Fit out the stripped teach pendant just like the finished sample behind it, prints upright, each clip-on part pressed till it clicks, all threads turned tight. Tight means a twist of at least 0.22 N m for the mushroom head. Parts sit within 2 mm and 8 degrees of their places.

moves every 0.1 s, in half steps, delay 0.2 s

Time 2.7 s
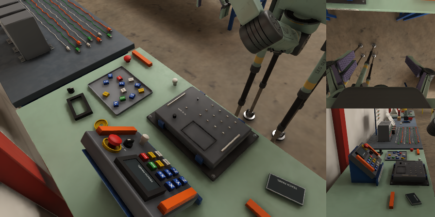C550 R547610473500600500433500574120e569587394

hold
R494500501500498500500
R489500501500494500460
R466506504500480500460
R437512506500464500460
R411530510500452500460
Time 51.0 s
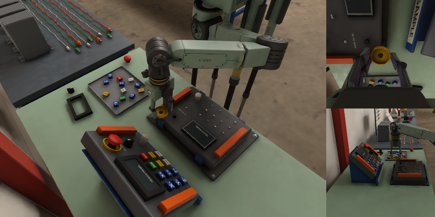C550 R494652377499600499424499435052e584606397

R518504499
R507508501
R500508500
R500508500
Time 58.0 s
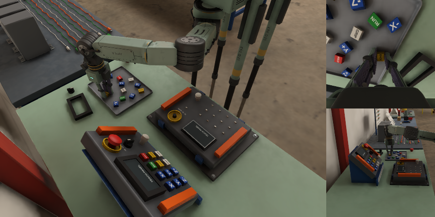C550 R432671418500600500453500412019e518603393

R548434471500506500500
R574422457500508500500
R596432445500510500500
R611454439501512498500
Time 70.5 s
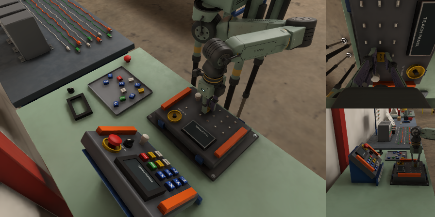C550 R538658383500600499423499436019e618607425

hold
hold
hold
R499514502
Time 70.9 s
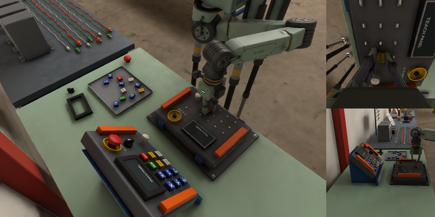C550 R538660383500600500424500435019e618608425

R499506502
R499502502
R499498502
hold
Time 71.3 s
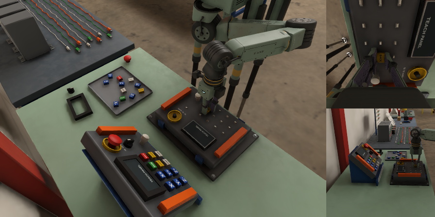C550 R538660383500600500424500436019e618608425

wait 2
R500494500
R500490500
R500488500
R500490500
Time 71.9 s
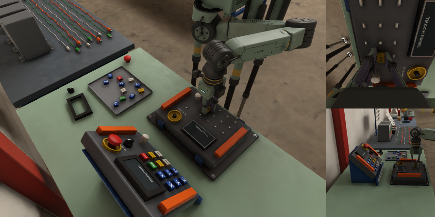C550 R538659383500600500423500436019e618608425

R500490500
R500490500
hold
hold
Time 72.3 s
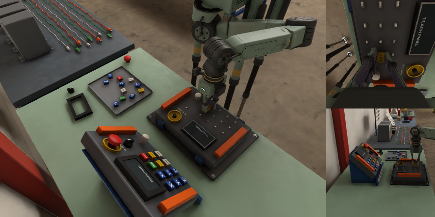C550 R538657383500600500423500436019e618607425

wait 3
R500506500500498500500
R501510498
R501510498
R501510498
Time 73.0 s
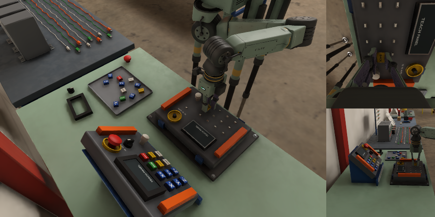C550 R538657383500600500424500435019e617607425

R500508500
R500508500
R500506500
R500504500
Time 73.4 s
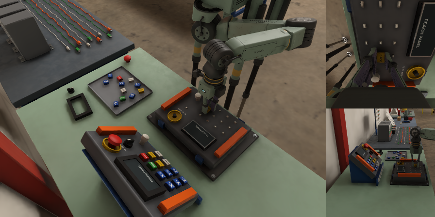C550 R538659383500600500424500435019e618608425

R500504500
hold
hold
hold
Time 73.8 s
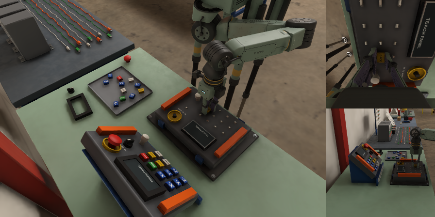C550 R538660383500600500424500435019e618608425

R500500500500500500510
R500500500500500500505
hold
hold
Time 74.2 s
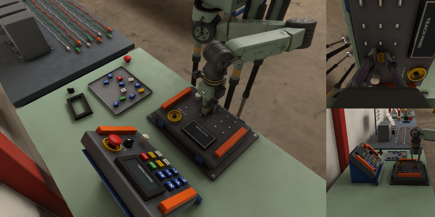C550 R538660383500600500424500435022e618608425

hold
hold
R499498502
R498494503
R498496503
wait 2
